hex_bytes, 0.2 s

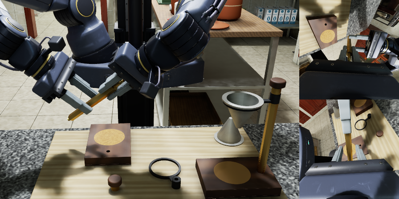R -139 332 680, 71 70 13, -15 32 -94, 40. L -90 297 660, -69 64 33, -71 -70 -13, 15. Base. Camera 1271, 0 43 90, 100 -1 0

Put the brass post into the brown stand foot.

7F87FD7BB800800800A257FC81380083F822782F03800800800
